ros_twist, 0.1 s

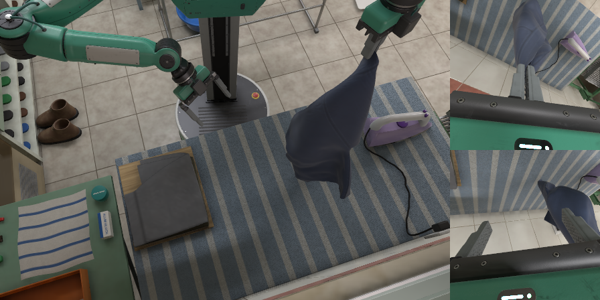R 487 -41 1159, 37 53 -76, -67 72 17, 110. L 563 286 1490, 5 -1 -100, -55 83 -4, 3. Base. Camera 987 -28 2037, -38 2 -93, 6 100 -1

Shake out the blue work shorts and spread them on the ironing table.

right_twist: {linear: {x: -0.013, y: -0.009, z: 0.003}, angular: {x: 0.26, y: -0.38, z: 0.51}}
right_gripper: {position: 0.110}
left_twist: {linear: {x: 0.000, y: -0.005, z: 0.061}, angular: {x: -0.03, y: 0.07, z: 0.47}}
left_gripper: {position: 0.003}
cmd_vel: {linear: {x: 0.000, y: 0.000}, angular: {z: 0.00}}
